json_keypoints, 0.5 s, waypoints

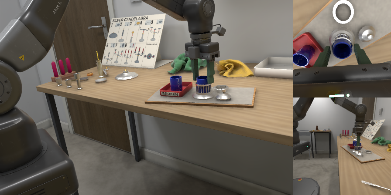R 671 -39 73, 0 0 -100, 0 -100 0, 57. Camera 43 -662 335, 50 80 -33, 81 -57 -12
{"arm": {"points": [671.1, -38.8, 193.1, 670.8, -0.4, 73.1, 670.8, -77.0, 73.1]}}

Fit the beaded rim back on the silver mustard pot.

{"arm": {"points": [689.4, -41.3, 197.8, 689.4, -2.9, 77.8, 689.4, -79.6, 77.8]}}
